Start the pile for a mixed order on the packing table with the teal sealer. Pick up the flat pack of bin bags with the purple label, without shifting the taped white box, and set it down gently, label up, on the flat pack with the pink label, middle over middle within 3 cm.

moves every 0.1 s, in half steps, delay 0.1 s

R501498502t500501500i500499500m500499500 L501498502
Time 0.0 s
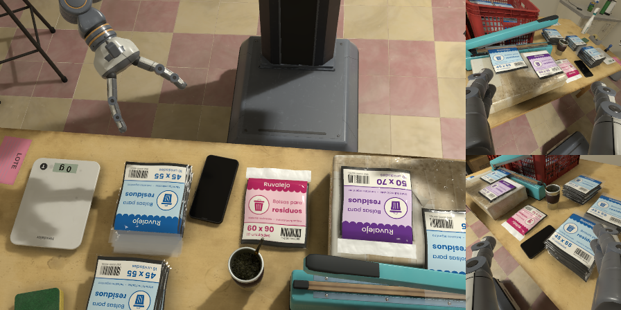C562 R443715391554550433421504439126t500425646i512574647m488574647e425683452 L610696394437543436424479561126t500575645i512426647m488426647e631672451

R507500496t500509500i500491500m500491500
R520502489502502499500t500512500i500488500m500488500
R541506475506506500500t500511500i500489500m500489500
R561508463510510499500t500508499i500490499m500490499
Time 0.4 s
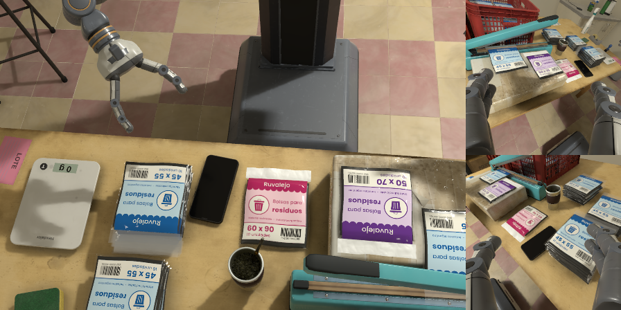C562 R447716389553552433420505440109t500436646i512562647m488562647e429683450 L610696394437543436424479561126t500575645i512426647m488426647e631672451

R579510454514512498500t500507500i500489500m500489500
R588510450518516499500t500506500i500490500m500490500
R596510448522518498500t500506500i500495500m500495500
R598510447524522498500t500507500i500497500m500497500
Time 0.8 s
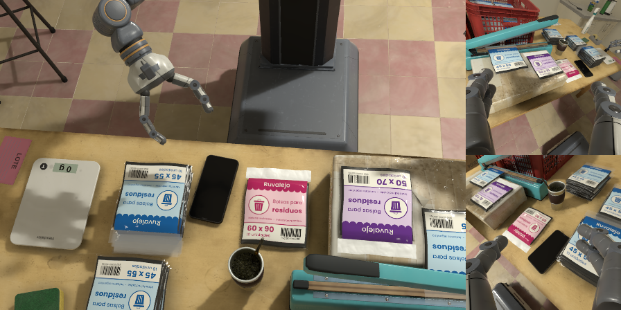C562 R464719379547560435414513450091t500444646i512552647m488552647e445682441 L610696394437543436424479561126t500575645i512426647m488426647e631672451

R598512449524522498500t500500501i500497500m500497500
R598512449527524499500t500511501i500487500m500487500
R599514451527524499500t500502500i500499500m500499500
R601514451526524497500t500511499i500493500m500493500
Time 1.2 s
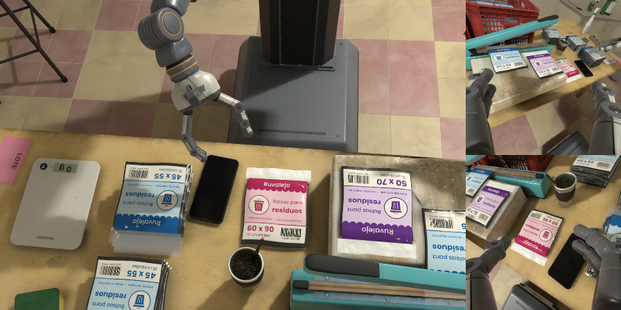C562 R484722368537571440408521468076t500451647i512544647m488544647e466679429 L610696394437543436424479561126t500575645i512426647m488426647e631672451

R599514453528524497500t500498499i500506500m500506500
R599516453528526497500t500497499
R599520453526524497500
R598524455524522498500
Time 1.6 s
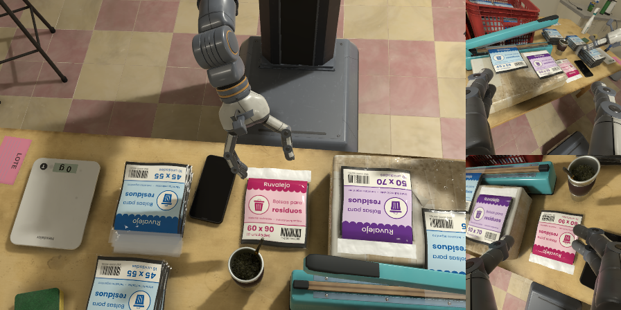C562 R504727359529581449404527489082t500450646i512549647m488549647e486677415 L610696394437543436424479561126t500575645i512426647m488426647e631672451

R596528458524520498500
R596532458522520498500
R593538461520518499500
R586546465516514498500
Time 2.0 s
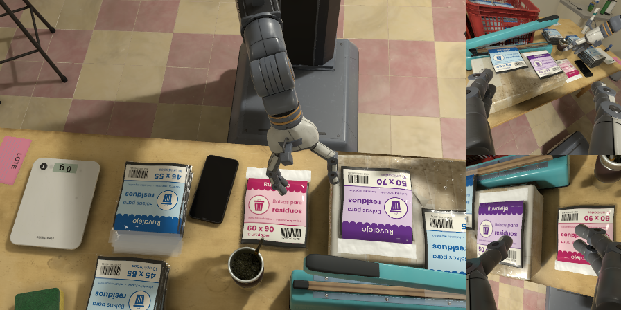C562 R524734350523589459404528507084t500449645i512550647m488550647e505680399 L610696394437543436424479561126t500575645i512426647m488426647e631672451

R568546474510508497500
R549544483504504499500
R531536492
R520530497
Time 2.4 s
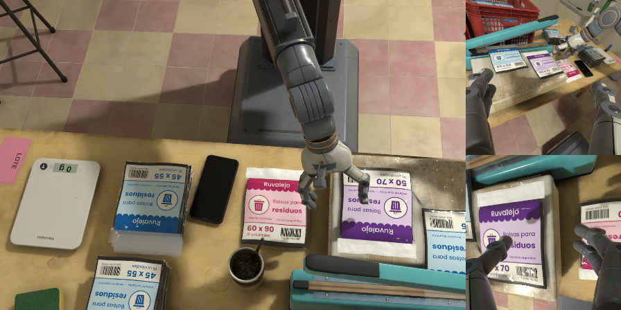C562 R535743346521590463405528512084t500449645i512550647m488550647e516687393 L610696394437543436424479561126t500575645i512426647m488426647e631672451

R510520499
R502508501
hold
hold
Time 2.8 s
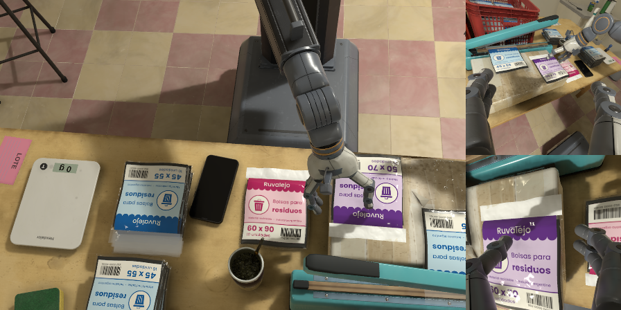C562 R537746346522590463405528512084t500449645i512550647m488550647e517689392 L610696394437543436424479561126t500575645i512426647m488426647e631672451

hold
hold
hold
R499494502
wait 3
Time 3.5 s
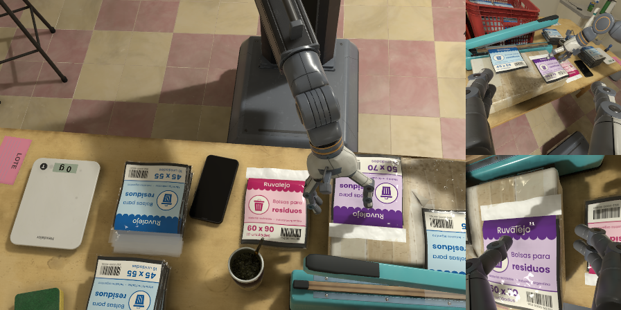C562 R537746346522590463405528512084t500449645i512550647m488550647e517689393 L610696394437543436424479561126t500575645i512426647m488426647e631672451

R499496513499500498500t500507500i500496500m500496500
R500494525501500496500
R502494539502500493500
R502494545504498491500t500502500i500496500m500496500
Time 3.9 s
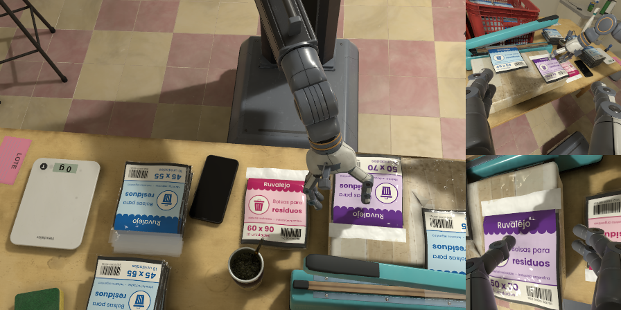C562 R537745350524590463405530512075t500455645i512547647m488547647e516689396 L610696394437543436424479561126t500575645i512426647m488426647e631672451

R502502539i500496500m500496500
R500508525503500495500i500496500m500496500
R501508512501500498500t500502500
Rt500506500i500496500m500496500
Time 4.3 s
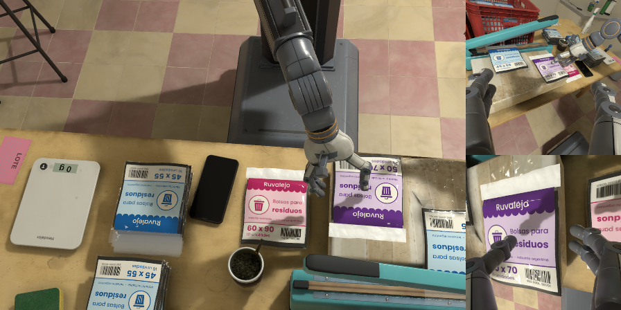C562 R537747355527590465406533512070t500455645i512543647m488543647e514690401 L610696394437543436424479561126t500575645i512426647m488426647e631672451

R499498502t500502500i500499500m500499500
Rt500507499i500494499m500494499
Rt500499500i500501500m500501500
R499502502i500501500m500501500
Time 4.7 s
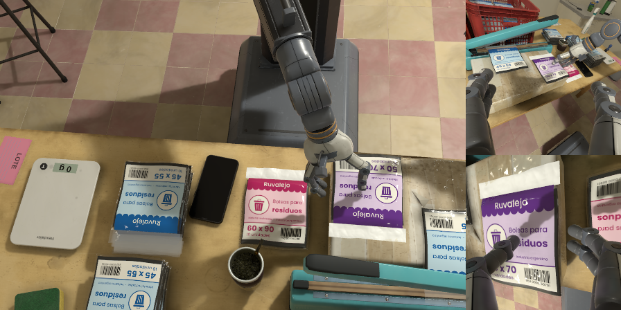C562 R537747356528590465406533512061t500461645i512539646m488539646e514690401 L610696394437543436424479561126t500575645i512426647m488426647e631672451

R499506502
R499508502
R500508500t500499500
R500508500
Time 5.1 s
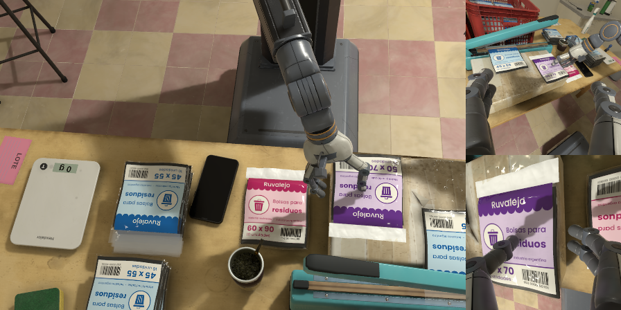C562 R537749356527590465406533512066t500458645i512541647m488541647e514692401 L610696394437543436424479561126t500575645i512426647m488426647e631672451

R500508500
R499508502
R499510502
R499510502
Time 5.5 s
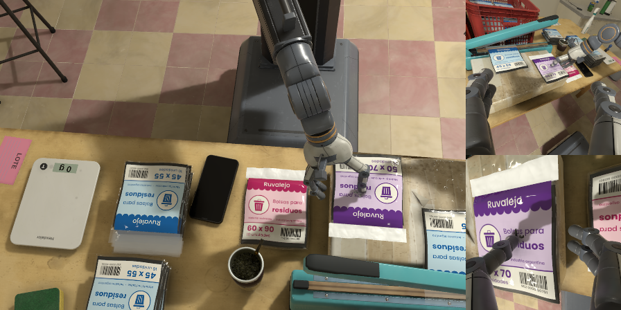C562 R538751356528589465407534512067t500457645i512541647m488541647e514693401 L610696394437543436424479561126t500575645i512426647m488426647e631672451

R498494501
hold
hold
R501500502
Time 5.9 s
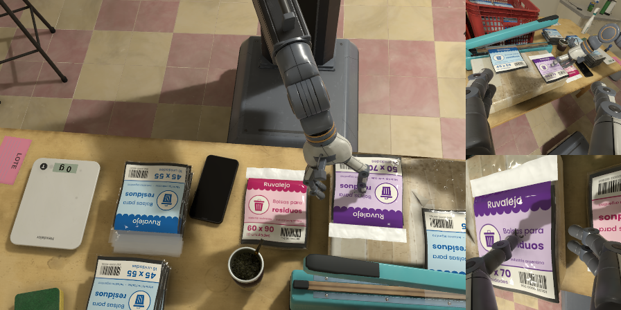C562 R537750356528589465407534512067t500457645i512541647m488541647e514693401 L610696394437543436424479561126t500575645i512426647m488426647e631672451

hold
Rt500501501
R496500501499500498500
R488506503497500490500
R478510504497500482500t500501500
R469512506498500476500t500502500
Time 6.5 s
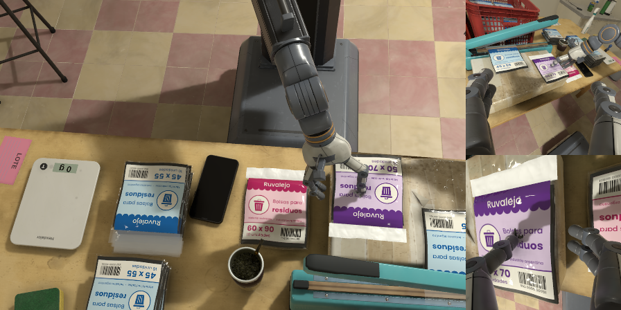C562 R537751356532588464408538511068t500456646i512541647m488541647e509695402 L610696394437543436424479561126t500575645i512426647m488426647e631672451

R464512505497500472500
R460512506496500470500
R464512505497500472500t500504500
R470508504496500476500t500504499
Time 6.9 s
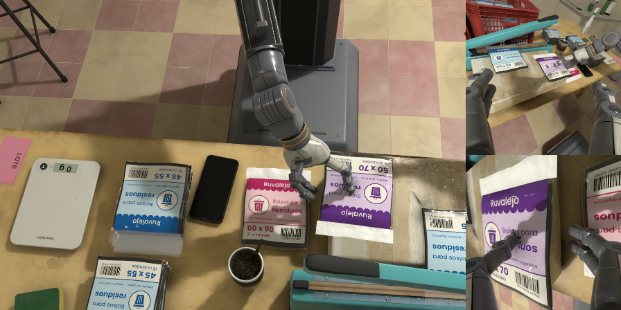C562 R530753357548579462417555510069t500456646i512541647m488541647e496701404 L610696394437543436424479561126t500575645i512426647m488426647e631672451

R478506504497500482500
Rt500505499
R494502502
R498500501
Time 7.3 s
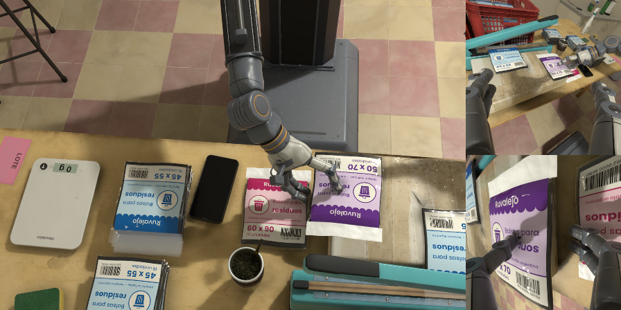C562 R527754357556573461424564509067t500457645i512541647m488541647e490704405 L610696394437543436424479561126t500575645i512426647m488426647e631672451

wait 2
Rt500503500
hold
R501498502498500494500t500501501i500495500m500495500
R502492501497502482500
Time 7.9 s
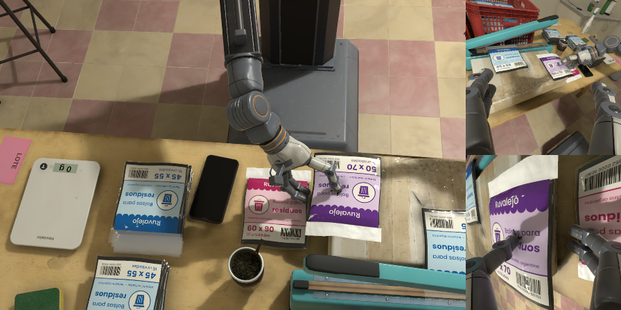C562 R527754357557573461424564509067t500458645i512541647m488541647e490705405 L610696394437543436424479561126t500575645i512426647m488426647e631672451

R504492501497502474500i500495500m500495500
R504494499497502474500t500501500i500495500m500495500
R502498499496500476500t500499500i500495500m500495500
R502498501496500478500i500495500m500495500
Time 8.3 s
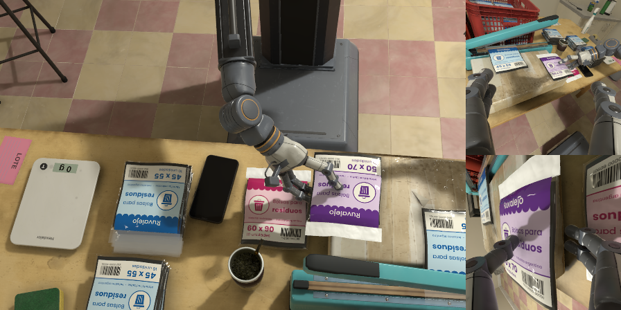C562 R528753357567562459435576509060t500458646i512535647m488535647e485710406 L610696394437543436424479561126t500575645i512426647m488426647e631672451

R502496499497502482500i500495500m500495500
R500494500i500495500m500495500
R500494500i500494500m500494500
R501492502i500494500m500494500
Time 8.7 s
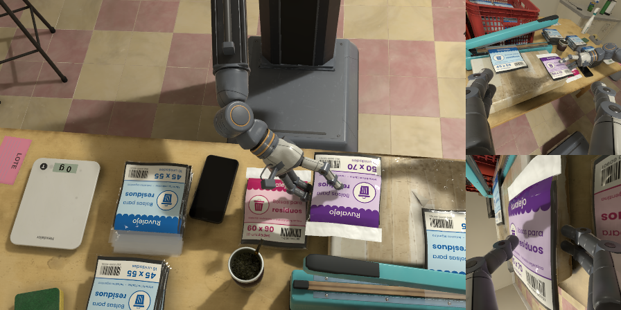C562 R529753356573555458443582508055t500458646i512530647m488530647e484712406 L610696394437543436424479561126t500575645i512426647m488426647e631672451

R501492502i500494500m500494500
R501490502500502500500i500494500m500494500
Ri500494500m500494500
R498492501i500494500m500494500
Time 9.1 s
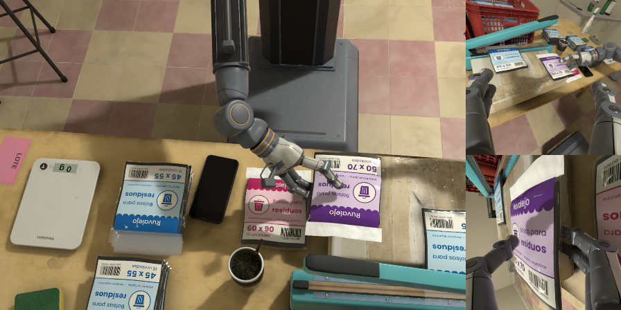C562 R529751356572555458443582509048t500457646i512523647m488523647e484711406 L610696394437543436424479561126t500575645i512426647m488426647e631672451

R498492501i500494500m500494500
R500492500i500494500m500494500
R502492501i500494500m500494500
R501490502i500494500m500494500
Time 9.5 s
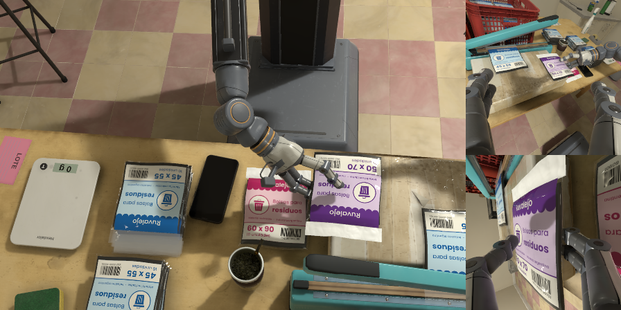C562 R529750356572555458443582509042t500457646i512516647m488516647e484710406 L610696394437543436424479561126t500575645i512426647m488426647e631672451

R497486503i500494500m500494500
R494484502i500494500m500494500
R494482502i500494500m500494500
R496482501i500493499m500494499
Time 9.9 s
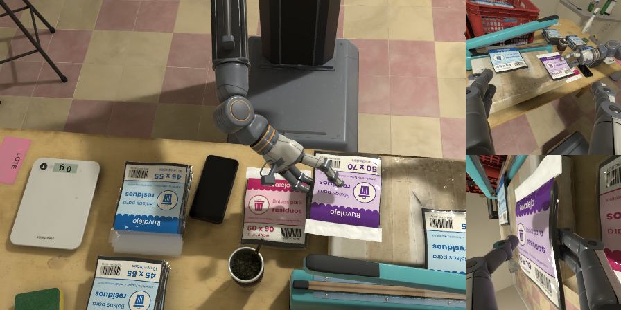C562 R528748356572555458443582509036t500457646i512510647m488510647e484708406 L610696394437543436424479561126t500575645i512426647m488426647e631672451

R497482503i500493499m500494499
R497482503i500493499m500494499
R497480503i500494500m500495500
R498476501t500502500i500499500m500499500
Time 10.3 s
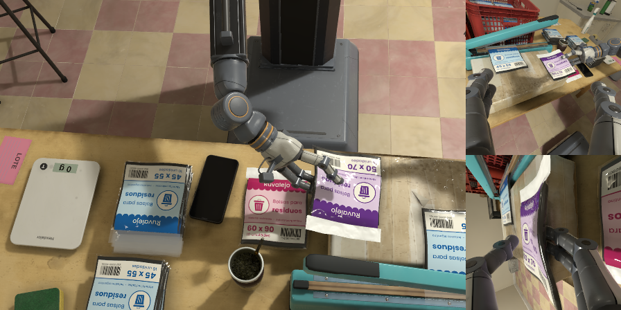C562 R528745357572555458443582509029t500457646i512503647m488504646e483706407 L610696394437543436424479561126t500575645i512426647m488426647e631672451

R498472501t500507499i500497498m500497498
R496470501t500505500i500498500m500498500
R490460503t500505500i500498500
R482442503500498500500t500505500
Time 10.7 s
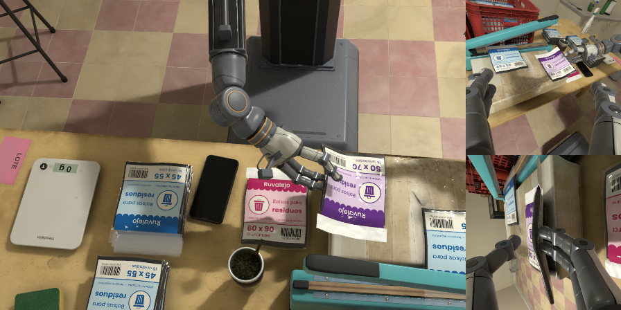C562 R527740357572555458443582509022t500462646i512501646m488501646e482701407 L610696394437543436424479561126t500575645i512426647m488426647e631672451

R466428503500496500500t500505500
R447426504500494500500t500505500m500499500
R433436505t500505500
R427450505500496500500t500505500
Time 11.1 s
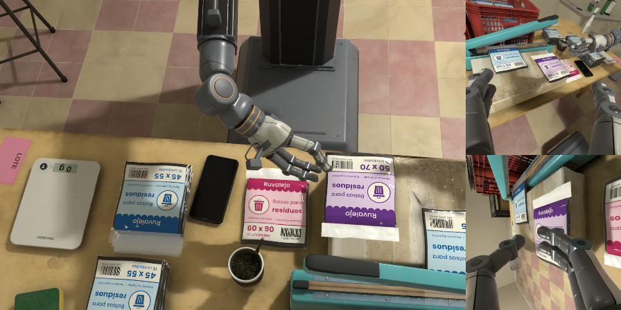C562 R519726357573555460443582507016t500468646i512500647m488500647e474689406 L610696394437543436424479561126t500575645i512426647m488426647e631672451

R435466505499496498500t500505500i500504500m500504500
R451480503t500505500
R472488503t500505500
R486494504t500505500
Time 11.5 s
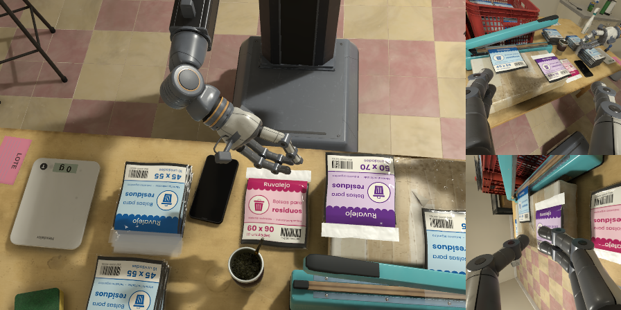C562 R508721357574554461443582506012t500474646i512503646m488503647e465686406 L610696394437543436424479561126t500575645i512426647m488426647e631672451

Rt500505500
R500498500t500505500
Rt500505500
Rt500505500
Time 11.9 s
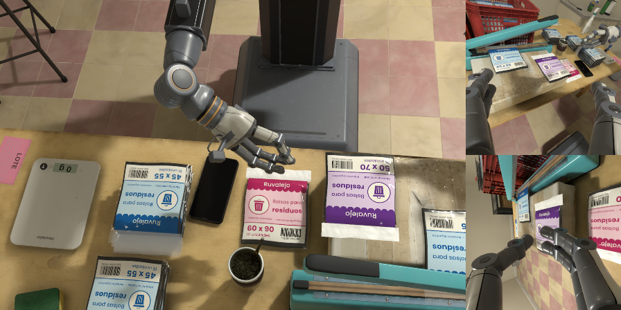C562 R507720358574554461443582506008t500479646i512504647m488504647e465686406 L610696394437543436424479561126t500575645i512426647m488426647e631672451

Rt500505500
R501498502t500505500
Rt500505500
Rt500505500
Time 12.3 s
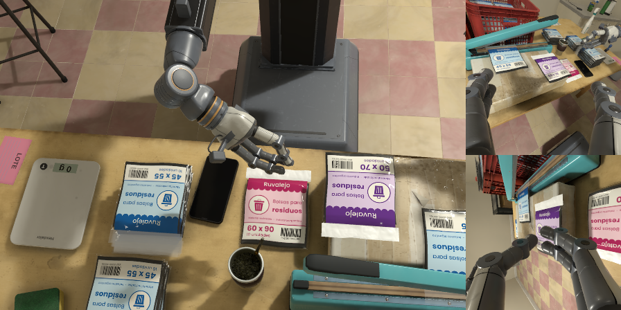C562 R507720357574554461443582506002t500485646i512504647m488504647e465686406 L610696394437543436424479561126t500575645i512426647m488426647e631672451

Rt500505500
Rt500505500
R502498501499500502500t500499500i500507500m500507500
R515502500500500506500t500489500i500516500m500515500
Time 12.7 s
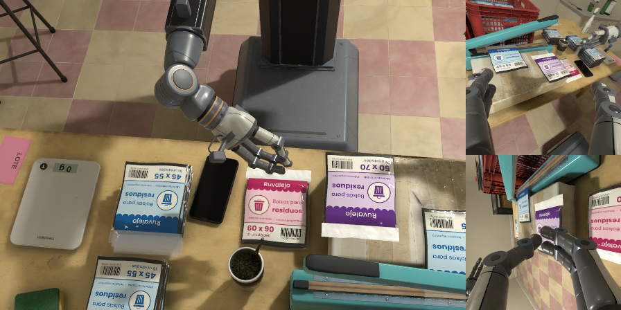C562 R507720357574554461443582506000t500491646i512504647m488504647e465686406 L610696394437543436424479561126t500575645i512426647m488426647e631672451

R531504500501500512500t500480500i500522500m500521500
R543508499503500518500t500474500i500527500m500524500
R548512500502500524500t500478500i500523500m500523500
R548518500503500528500
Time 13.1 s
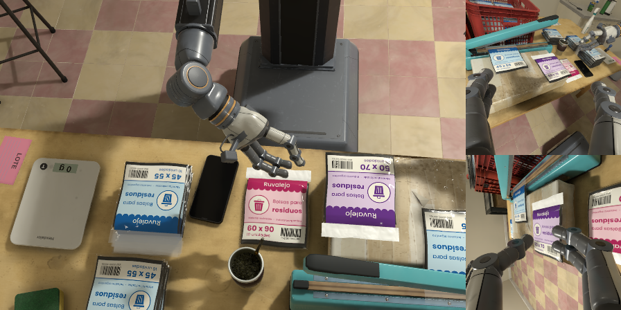C562 R514722357569562462435576507040t500470646i512528647m488526647e475683405 L610696394437543436424479561126t500575645i512426647m488426647e631672451

R545522498504500532500
R543528499505500534500
R539530500503500534500m500502500
R535534501502500532500
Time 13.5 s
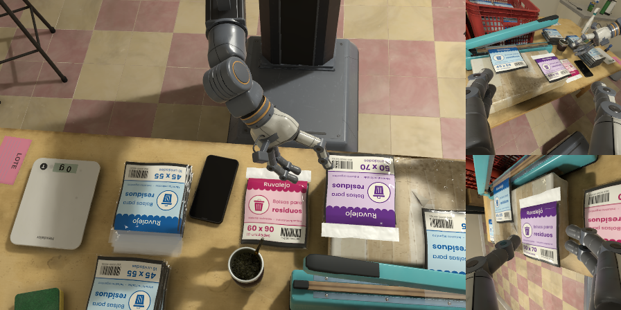C562 R522728357553577463420559509061t500460646i512538647m488538647e490681404 L610696394437543436424479561126t500575645i512426647m488426647e631672451

R531536500504500530500
R527538499503502528500
R523536500502502522500
R517534502502500516500
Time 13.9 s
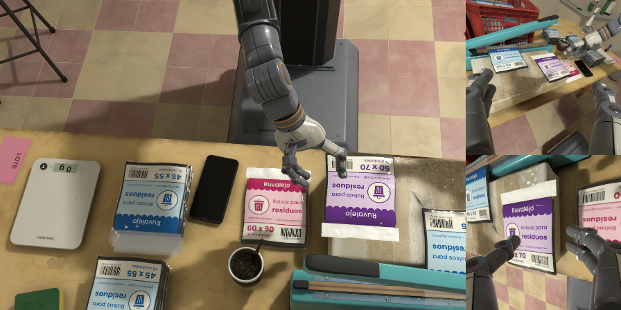C562 R528736356536587465409541510062t500460646i512539647m488539647e503683402 L610696394437543436424479561126t500575645i512426647m488426647e631672451

R513530501501500512500
R508528500
R507524502
R502514501
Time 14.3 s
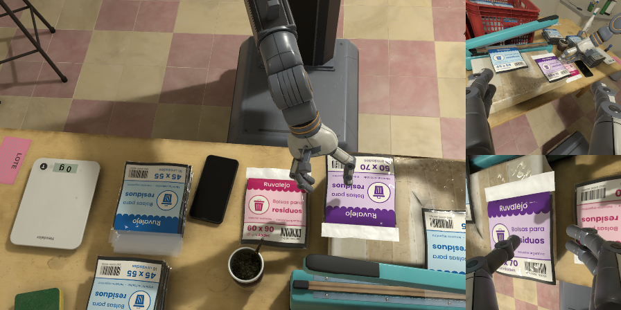C562 R531743356529589465407535511062t500460646i512539647m488539647e507688402 L610696394437543436424479561126t500575645i512426647m488426647e631672451

hold
hold
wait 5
R499498502
R501504502
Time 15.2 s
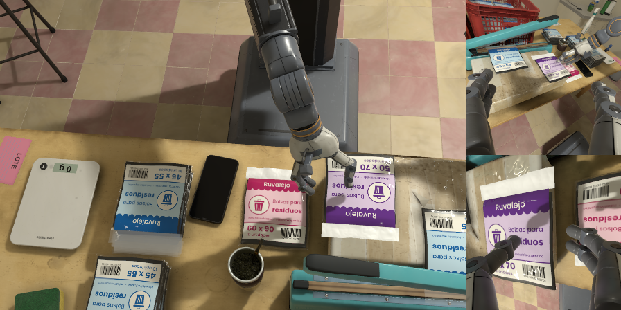C562 R531744356529589465407535511062t500460646i512539647m488539647e507688402 L610696394437543436424479561126t500575645i512426647m488426647e631672451

R504508501
R506508500
R506508500
R504508501
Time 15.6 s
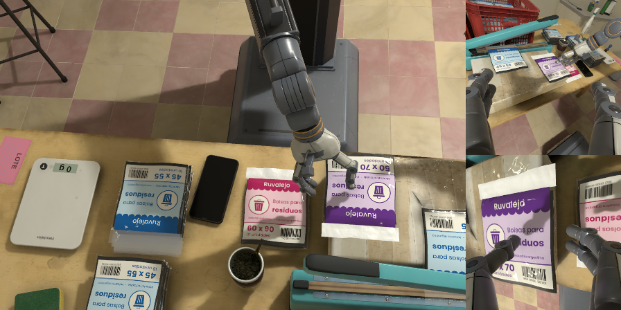C562 R532746356529589465407535510062t500460646i512539647m488539647e508690401 L610696394437543436424479561126t500575645i512426647m488426647e631672451

R504508501
R504508501
R504508501
R502508501
